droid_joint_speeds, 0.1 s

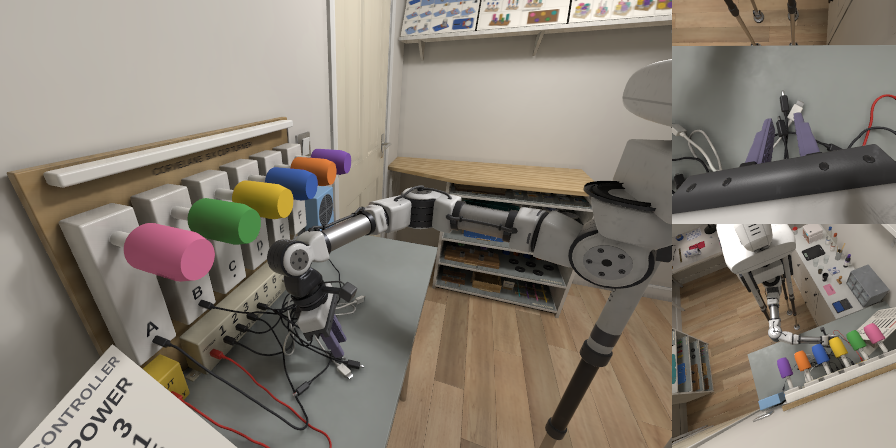R joints 23 89 -90 88 107 -104 -127, 687 183 893, -38 -10 -92, -24 97 0, 28. Torso joints 630. Base. Camera 503 604 1391, 36 -83 -43, -92 -39 -2

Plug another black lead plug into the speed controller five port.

[-0.01, -0.01, 0.00, -0.01, 0.00, 0.00, -0.01, 0.75, 0.000, 0.000, 0.000, 0.00]
